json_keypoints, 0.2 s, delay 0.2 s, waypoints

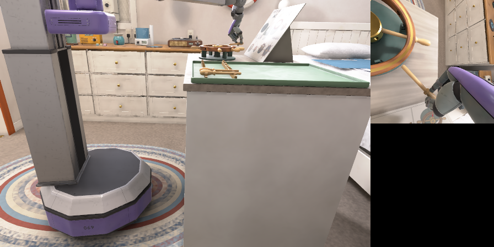R 856 221 939, 51 -24 -83, -46 73 -50, 0, tips 15 36 121, 16 61 122, 7 32 70, -8 28 64, -17 31 56. Base. Camera 340 -1189 1020, 13 91 -39, 99 -13 2
{"arm": {"points": [795.0, 250.0, 1038.2, 860.3, 213.4, 943.9, 851.1, 228.1, 933.9], "thumb": [15.1, 36.3, 121.4], "index": [16.0, 61.1, 122.0], "middle": [6.9, 32.0, 70.3], "ring": [-7.9, 28.4, 64.3], "little": [-17.1, 30.8, 56.4]}, "base": [0.0, 0.0, 0.000]}

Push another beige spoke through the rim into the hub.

{"arm": {"points": [796.5, 253.3, 1022.8, 862.3, 217.7, 928.5, 852.9, 232.2, 918.5], "thumb": [17.3, 49.0, 116.2], "index": [18.1, 47.4, 118.1], "middle": [6.8, 31.9, 70.0], "ring": [-8.0, 28.4, 63.1], "little": [-16.6, 30.9, 57.1]}, "base": [0.8, -0.1, 0.000]}
